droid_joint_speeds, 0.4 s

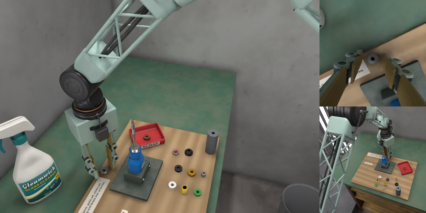R joints 0 50 87 0 43 33, 909 0 50, 0 0 -100, -55 -84 0, 50. Torso joints 148. Camera 555 454 727, 25 -74 -62, -95 -32 0

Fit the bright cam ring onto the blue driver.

[0.00, 0.01, 0.00, 0.00, 0.00, 0.00, 0.89, 0.000]
